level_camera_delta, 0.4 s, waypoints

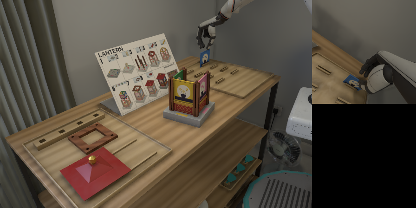R 278 452 1507, -6 100 5, -71 -8 70, 20, tips 21 46 177, 33 87 178, 9 87 178, -14 57 94, -30 56 85. Base. Camera 585, -3 49 87, 100 6 0

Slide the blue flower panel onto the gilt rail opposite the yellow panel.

R500542501500500500501t500500500m500500500r500500500l500500500
